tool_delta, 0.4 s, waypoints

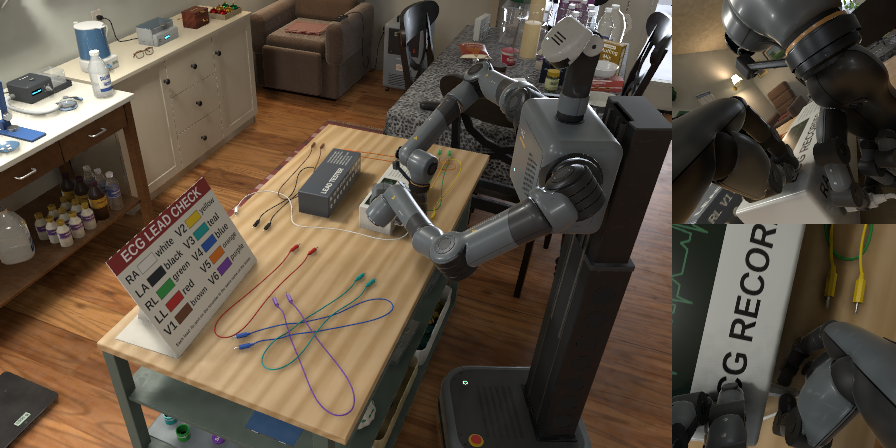R 199 1098 1571, -55 71 -44, 53 70 48, 0, tips 16 36 106, 25 55 109, 6 45 63, -14 43 56. L 155 1031 1594, 5 83 56, -4 56 -83, 0, tips 16 -47 121, 24 -54 126, 6 -52 125, -13 -48 121. Base. Camera 1129, 0 57 82, 100 0 0

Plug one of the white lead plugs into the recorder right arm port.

R513494504501500500500t504513493i499485490m500500500r500500500 L500507513498501500500t501501501i499509497m500505498r500500500 B500500500
